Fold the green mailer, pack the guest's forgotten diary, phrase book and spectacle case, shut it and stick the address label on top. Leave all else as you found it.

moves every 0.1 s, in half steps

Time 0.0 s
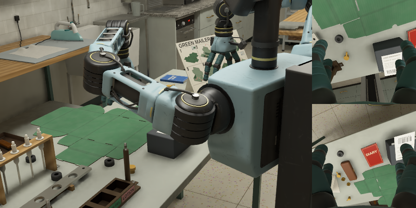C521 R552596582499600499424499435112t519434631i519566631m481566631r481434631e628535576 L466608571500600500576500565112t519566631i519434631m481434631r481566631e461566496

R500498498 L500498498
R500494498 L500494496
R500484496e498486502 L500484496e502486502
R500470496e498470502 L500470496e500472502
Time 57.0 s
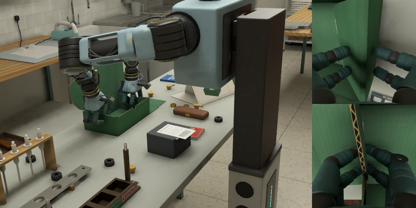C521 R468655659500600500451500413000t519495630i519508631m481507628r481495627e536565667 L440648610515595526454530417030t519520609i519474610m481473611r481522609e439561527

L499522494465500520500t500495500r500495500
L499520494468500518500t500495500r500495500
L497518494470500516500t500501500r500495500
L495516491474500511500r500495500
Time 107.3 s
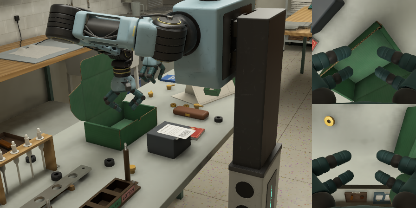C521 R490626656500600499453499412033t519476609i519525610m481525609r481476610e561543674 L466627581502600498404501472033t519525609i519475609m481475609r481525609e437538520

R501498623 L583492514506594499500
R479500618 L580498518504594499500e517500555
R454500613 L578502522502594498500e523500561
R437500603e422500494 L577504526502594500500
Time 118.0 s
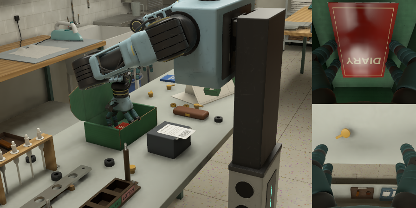C521 R476626696500600500453500412112t519434631i519566631m481566631r481434631e545546672 L460655606500600500414500552079t519546631i519451631m481451631r481547631e447576534

L500492496t500495500i500508500m500507500r500493500
L500476496t500501500i500499500m500499500r500501500
L502458496t500503500i500497500m500497500r500503500
L503432494t500505500i500495500m500495500r500505500
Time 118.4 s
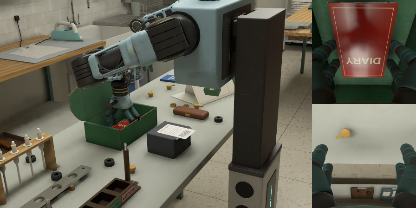C521 R476626696500600500453500412112t519434631i519566631m481566631r481434631e545546672 L460652606500600500414500552082t519548631i519449631m481450631r481548631e446575533

L505412493t500509500i500493500m500492500r500508500
L512398487500504500500t500507500i500496500m500495500r500506500
L516396482498510500500t500504500m500498500
L526410469498526500500m500501500
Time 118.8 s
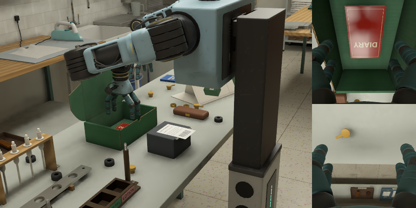C521 R476626696500600500453500412112t519434631i519566631m481566631r481434631e545546672 L462635604499600501416499553096t519556631i519444631m481443631r481555631e443568531

L534430456498544500500
L545456443500566498500
L553474434498582498500
L555488428498590500500
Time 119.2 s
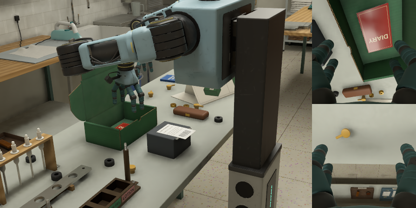C521 R476626696500600500453500412112t519434631i519566631m481566631r481434631e545546672 L469626596500600501438499578096t519556631i519444631m481444631r481555631e439563525

L556494426498592500500
L553502430498594500500
L549506432498594500500
L547512433498594500500
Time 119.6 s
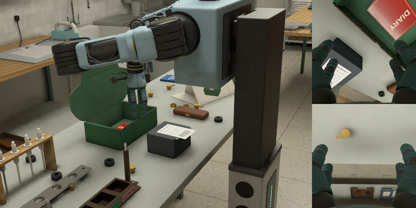C521 R476626696500600500453500412112t519434631i519566631m481566631r481434631e545546672 L478625584499600501489499599096t519556631i519444631m481444631r481555631e437562520

L545512433498592500500
L544514435498592498500
L542512439500586498500
L530508455500562498500
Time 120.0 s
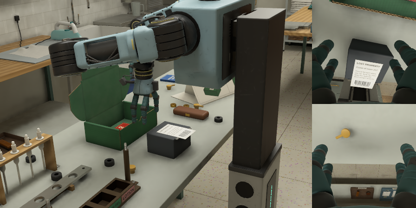C521 R476626696500600500453500412112t519434631i519566631m481566631r481434631e545546672 L485628573500600501543499590096t519556631i519444631m481444631r481555631e436561516

L515504476
hold
hold
hold
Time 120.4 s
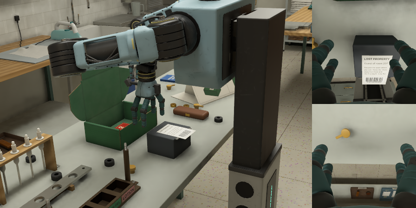C521 R476626696500600500453500412112t519434631i519566631m481566631r481434631e545546672 L487628571500600501555499583096t519556631i519444631m481444631r481555631e436561515

hold
B500495500
B500487500
B500477500
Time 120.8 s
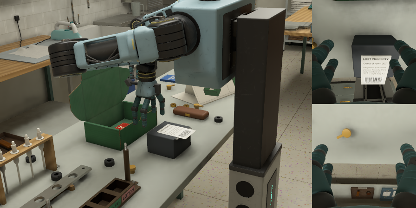C521 R477626697500600500453500412112t519434631i519566631m481566631r481434631e547546674 L488628572501600501555499584096t519556631i519444631m481444631r481555631e437561517

B501468501
R507502507 B501460501
B501453501
B501447501
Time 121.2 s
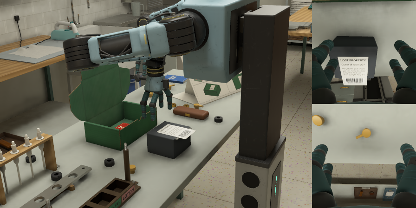C521 R485626711500600500453500412112t519434631i519566631m481566631r481434631e554546688 L496628586501600501555499584096t519556631i519444631m481444631r481555631e445561530

B501443501
B501441501
B501439501
B502439502
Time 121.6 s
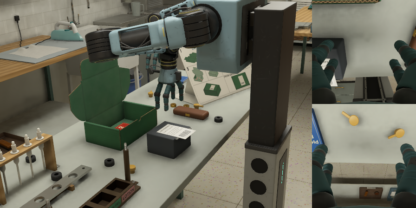C521 R496626733500600500454500411112t519434631i519566631m481566631r481434631e566546710 L508628608501600501554499584096t519556631i519444631m481444631r481555631e457561551

B501441502
B501444501
B501449501
B501455501
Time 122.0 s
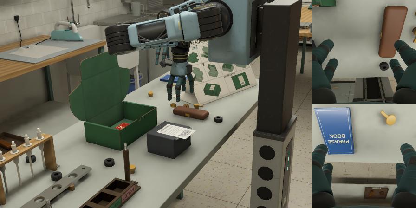C521 R507626754500600500454500411112t519434631i519566631m481566631r481434631e577546731 L519628629500600500554499584096t519556631i519444631m481444631r481555631e469561572

B501462501
B501470500
B500479500
B500489500
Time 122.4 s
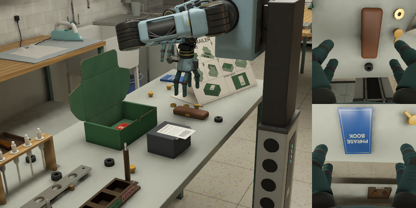C521 R514626765500600500454499411112t519434631i519566631m481566631r481434631e583545742 L526628640500600500554500584096t519556631i519444631m481444631r481555631e475561583

hold
hold
hold
hold
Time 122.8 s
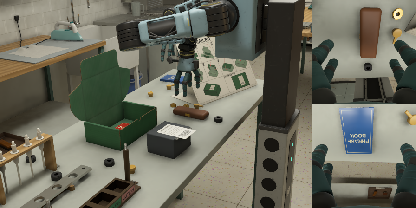C521 R513626765500600500454500411112t519434631i519566631m481566631r481434631e583545743 L526628640501600501554499584096t519556631i519444631m481444631r481555631e476561584

hold
hold
hold
hold
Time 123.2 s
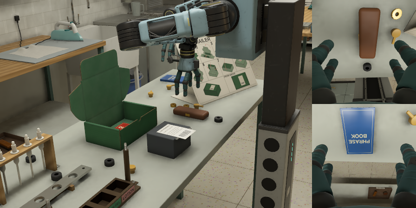C521 R514626766500600500454500411112t519434631i519566631m481566631r481434631e583546743 L526628641500600500554499584096t519556631i519444631m481444631r481555631e476561584

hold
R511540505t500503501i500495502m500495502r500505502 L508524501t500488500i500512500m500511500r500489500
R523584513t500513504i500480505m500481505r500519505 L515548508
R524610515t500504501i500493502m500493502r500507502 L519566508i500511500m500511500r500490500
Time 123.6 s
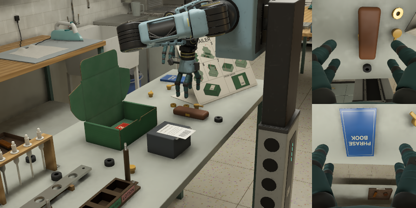C521 R515632767500600500454500411108t519438632i519561633m481562633r481438633e583548743 L527632641501600500554499584080t519548631i519451631m481451631r481549632e476563585

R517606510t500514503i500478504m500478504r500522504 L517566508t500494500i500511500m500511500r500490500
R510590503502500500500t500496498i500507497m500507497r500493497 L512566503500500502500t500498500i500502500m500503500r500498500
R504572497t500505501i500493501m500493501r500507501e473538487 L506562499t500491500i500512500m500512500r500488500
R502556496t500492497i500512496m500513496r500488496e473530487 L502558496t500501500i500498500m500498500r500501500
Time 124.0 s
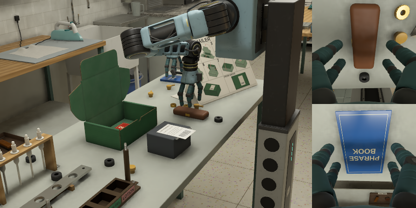C521 R517649768500600500454500411094t519443633i519553634m481554634r481446634e579557741 L529643643500600500554500584067t519542631i519459631m481459632r481541632e479569589

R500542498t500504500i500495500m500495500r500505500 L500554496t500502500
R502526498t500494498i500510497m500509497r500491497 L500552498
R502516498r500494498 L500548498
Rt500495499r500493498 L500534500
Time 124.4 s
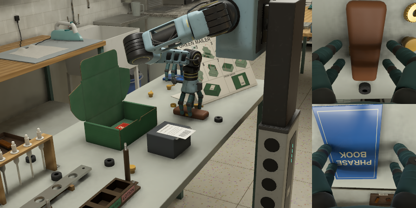C521 R517654768500600501454501411103t519439632i519558633m481558633r481441632e577559740 L529653642500600500554500584070t519543631i519457631m481457632r481542632e480573589

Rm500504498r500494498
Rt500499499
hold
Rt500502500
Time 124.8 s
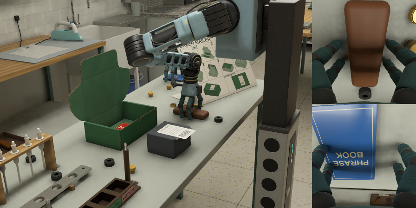C521 R517655768501600502454502411111t519435630i519562631m481562631r481436630e576560740 L529655642500600500554500584070t519544631i519457631m481457631r481543632e481574589

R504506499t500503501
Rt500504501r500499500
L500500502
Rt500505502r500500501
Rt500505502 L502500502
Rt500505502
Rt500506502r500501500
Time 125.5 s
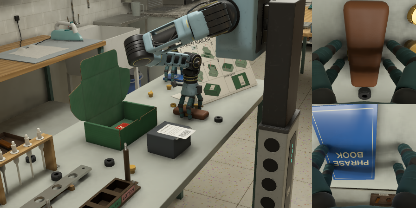C521 R517654768500600502454502411110t519436630i519562631m481562631r481437631e576560740 L529655643500600500554500584070t519544631i519457631m481457631r481543632e481574589

hold
Rt500506502
R504498497t500504502i500502499m500502500r500498500 Lt500488500i500511500m500511500r500490500
R504482497t500504503i500502500 Li500512500
R510470503496498501500r500497501 Lt500488500i500511500m500511500r500489500
R516468514t500502502i500501500 Lt500500499i500500499m500500499r500500499
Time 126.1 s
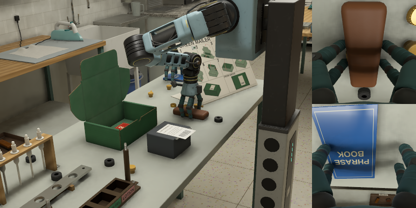C521 R517653769501600501455501411109t519439633i519564631m481564631r481435631e578558740 L529655643500600500554500584052t519534631i519465631m481465632r481535632e481575589

R522480521498496502500t500498499r500500501 Lt500493499i500510498m500510498r500491498
R524500521t500496498r500501500 Lt500487497i500520495m500520495r500481495
R516518516 Lt500483497i500526494m500526494r500475494
R509530509 Lt500484496m500524494
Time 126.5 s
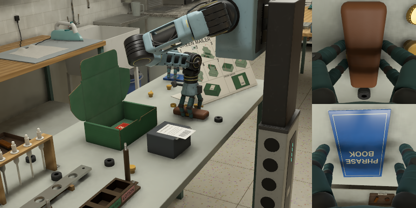C521 R521652773500600500456500410111t519437631i519564631m481564631r481436631e580559741 L529655643500600500554500584049t519532631i519467631m481467631r481533631e481575589

R504528500
hold
R502504496
hold
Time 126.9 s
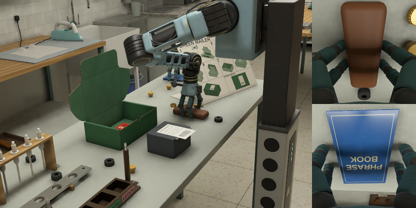C521 R521655773500600500456500410112t519436631i519564631m481564631r481436631e579561740 L529655643500600500554500584049t519532630i519467631m481467631r481532631e481575589

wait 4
L500500496
hold
hold
L500498496
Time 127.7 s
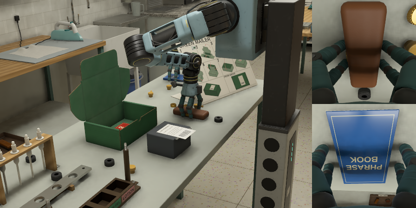C521 R521656773500600500456500410112t519436631i519564631m481564631r481436631e579561740 L529655643500600500554500584049t519532630i519467631m481467631r481532631e481575589

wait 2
Rt500506500i500494500m500493500r500505500
Rt500512500i500488500m500487500r500512500
Rt500512500i500488500
Rt500511500i500489500m500488500r500511500
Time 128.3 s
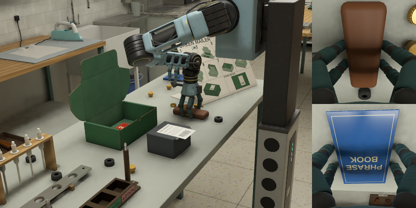C521 R521656773500600500456500410093t519446631i519555631m481554631r481445632e579561740 L529655643500600500554500584049t519532630i519467631m481467631r481532631e481574589

Rt500504500i500490500m500495500r500510500
Rt500499500i500500499m500501500r500504500
Rt500504501i500495501m500493501r500504501
Rt500511501i500485501m500482501r500514501
Rt500518500i500473500m500471499r500525500
Rt500519500i500472499m500471499r500528499
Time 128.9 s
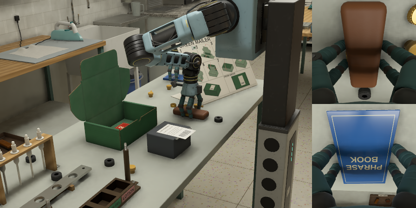C521 R521656773500600500456500410084t519450631i519550631m481550631r481450632e579561740 L529655643500600500554500584049t519532630i519467631m481467631r481532631e481574589

hold
hold
R499468494i500472499 L500470496
R495438489e515460510 L499438496
R487410476e516448514 L497406492500496500500
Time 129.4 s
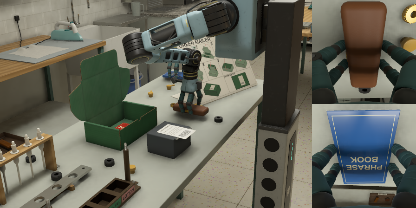C521 R520650772500600500456500410084t519450631i519550631m481550631r481450632e581558741 L529649643500600500554500584049t519532630i519467631m481467631r481532631e480573589

R481400459e515444512 L494394483500490500500
R469398442e507446507 L483392472500480500500
R459406428 L471402460500468500500
R448424413500498500500 L453422444500452500500
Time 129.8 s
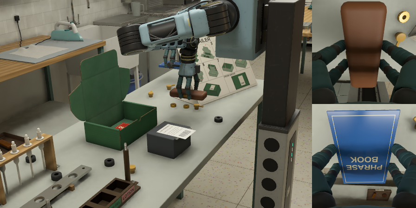C521 R515633763500600501456500410084t519450631i519550631m481550631r481450632e584548743 L525631638500600501542499591049t519532630i519467631m481467631r481532631e476564582

R440444400 L436444430500440500500
R433462391498496500500 L426462418498430500500
R432474387498496500500e438490478 L420472411498424500500
R430480384498496500500e433490471 L416478411498422500500
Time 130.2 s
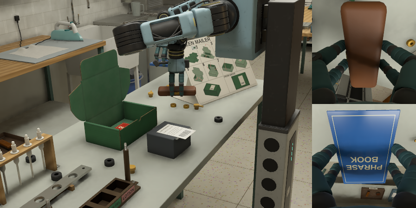C521 R503627745500600500458500409084t519450631i519550631m481550631r481450632e577545741 L512624625500600501502499600049t519532630i519467631m481467631r481532631e476558561

R430482384500496500500e428488465 L414482411500420500500
R432482385e428494461 L410488412500420500500
R432482385500496500500e427496455 L408492414500422500500
R432482383e424500448 L406496416498422500500
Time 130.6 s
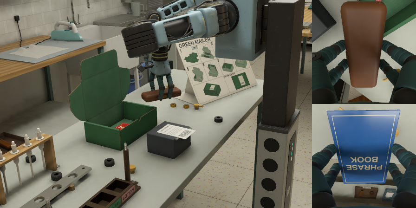C521 R491624725501600501460501408084t519450631i519550631m481550631r481450632e565543735 L496622610500600501456499590049t519532630i519467631m481467631r481532631e485554537

R436484383498496502500e426498444 L406500416498422500500
R446486380498492502500 L409500420498424500500
R461488378498490502500 L416500427498432502500
R478492372500486502500 L437498442498448502500
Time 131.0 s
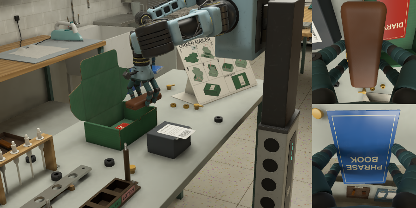C521 R481622704500600500464500407084t519450631i519550631m481550631r481450632e553543725 L480622596501600501422500563049t519532630i519467631m481467631r481532631e496551524

R494492370500480502500 L457498460498464502500
R514496375500470500500e470492462 L478498479500480502500
R533496383498460500500e481488473
R556496392498446500500e490484485
